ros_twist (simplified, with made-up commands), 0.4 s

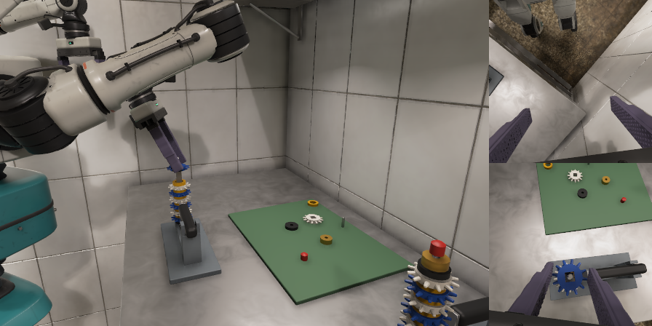R 375 -245 1049, 19 -38 -91, -89 -46 0, 56. L 427 107 1200, 0 0 -100, 0 100 0, 128. Base. Camera -247 -697 1272, 88 38 -29, 39 -92 -1

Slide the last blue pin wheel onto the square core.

right_twist: {linear: {x: -0.001, y: -0.001, z: -0.015}, angular: {x: 0.00, y: 0.00, z: 0.00}}
right_gripper: {position: 0.052}
left_twist: {linear: {x: 0.000, y: 0.000, z: 0.000}, angular: {x: 0.00, y: 0.00, z: 0.00}}
left_gripper: {position: 0.128}
cmd_vel: {linear: {x: 0.000, y: 0.000}, angular: {z: 0.000}}
